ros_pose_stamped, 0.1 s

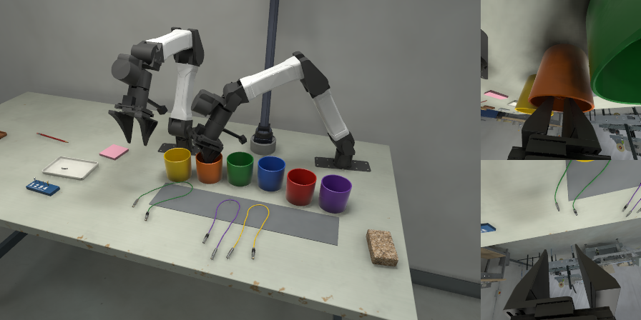R 326 -352 188, 59 -7 -80, 12 99 0, 50. L 221 -170 62, 26 -45 -85, 87 49 1, 18. Camera 1130 59 691, -83 -11 -55, -14 99 2
right_pose: {position: {x: 0.3263, y: -0.3523, z: 0.1882}, orientation: {x: 0.059, y: 0.948, z: -0.017, w: 0.313}}
right_gripper: {position: 0.0501}
left_pose: {position: {x: 0.2206, y: -0.1699, z: 0.0625}, orientation: {x: 0.488, y: 0.830, z: -0.134, w: 0.234}}
left_gripper: {position: 0.0177}

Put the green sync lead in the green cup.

right_pose: {position: {x: 0.3261, y: -0.3523, z: 0.1882}, orientation: {x: 0.059, y: 0.948, z: -0.017, w: 0.313}}
right_gripper: {position: 0.0500}
left_pose: {position: {x: 0.2184, y: -0.1642, z: 0.0939}, orientation: {x: 0.484, y: 0.829, z: -0.141, w: 0.241}}
